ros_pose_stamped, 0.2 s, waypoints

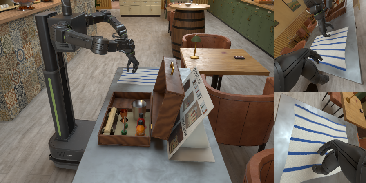R 494 -35 64, -17 -41 -90, 58 70 -43, 37, tips 12 15 104, 20 64 105, 6 65 105, -8 34 55, -18 33 50. L 425 208 124, 0 0 -100, -77 64 0, 47, tips 13 -9 104, 20 -69 105, 5 -69 105, -8 -33 55, -18 -33 50. Base. Camera 775 -1584 694, -13 88 -45, 99 15 -1
right_pose: {position: {x: 0.4945, y: -0.0347, z: 0.0638}, orientation: {x: -0.316, y: -0.921, z: 0.226, w: 0.014}}
right_gripper: {position: 0.0370}
right_thumb: {thumb_x: 0.0125, thumb_y: 0.0148, thumb_z: 0.1040}
right_index: {index_x: 0.0200, index_y: 0.0643, index_z: 0.1055}
right_middle: {middle_x: 0.0058, middle_y: 0.0646, middle_z: 0.1053}
right_ring: {ring_x: -0.0080, ring_y: 0.0343, ring_z: 0.0553}
right_little: {little_x: -0.0176, little_y: 0.0331, little_z: 0.0496}
left_pose: {position: {x: 0.4246, y: 0.2084, z: 0.1242}, orientation: {x: -0.423, y: 0.906, z: -0.001, w: 0.001}}
left_gripper: {position: 0.0470}
left_thumb: {thumb_x: 0.0127, thumb_y: -0.0094, thumb_z: 0.1044}
left_index: {index_x: 0.0203, index_y: -0.0692, index_z: 0.1053}
left_middle: {middle_x: 0.0048, middle_y: -0.0689, middle_z: 0.1053}
left_ring: {ring_x: -0.0080, ring_y: -0.0335, ring_z: 0.0554}
left_little: {little_x: -0.0181, little_y: -0.0326, little_z: 0.0499}
base: {forward: 0.0000, left: 0.0000, turn_left: 0.000}

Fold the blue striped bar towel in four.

right_pose: {position: {x: 0.5369, y: -0.0534, z: 0.0582}, orientation: {x: -0.529, y: -0.838, z: 0.134, w: -0.001}}
right_gripper: {position: 0.0373}
right_thumb: {thumb_x: 0.0126, thumb_y: 0.0147, thumb_z: 0.1040}
right_index: {index_x: 0.0199, index_y: 0.0637, index_z: 0.1054}
right_middle: {middle_x: 0.0058, middle_y: 0.0645, middle_z: 0.1053}
right_ring: {ring_x: -0.0080, ring_y: 0.0337, ring_z: 0.0558}
right_little: {little_x: -0.0174, little_y: 0.0331, little_z: 0.0497}
left_pose: {position: {x: 0.4246, y: 0.2086, z: 0.1243}, orientation: {x: -0.423, y: 0.906, z: 0.000, w: 0.001}}
left_gripper: {position: 0.0476}
left_thumb: {thumb_x: 0.0128, thumb_y: -0.0092, thumb_z: 0.1044}
left_index: {index_x: 0.0203, index_y: -0.0693, index_z: 0.1053}
left_middle: {middle_x: 0.0048, middle_y: -0.0688, middle_z: 0.1053}
left_ring: {ring_x: -0.0080, ring_y: -0.0334, ring_z: 0.0554}
left_little: {little_x: -0.0180, little_y: -0.0326, little_z: 0.0500}
base: {forward: 0.0000, left: -0.0001, turn_left: 0.000}
